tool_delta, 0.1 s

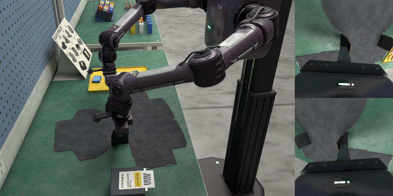R -175 738 1209, 8 93 -37, -21 38 90, 0. L -117 739 949, -8 93 36, -20 -37 91, 0. Base. Camera 806, -1 52 86, 100 1 0

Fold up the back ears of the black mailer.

R500479517503499500500 L500521517497500500500 B500500500
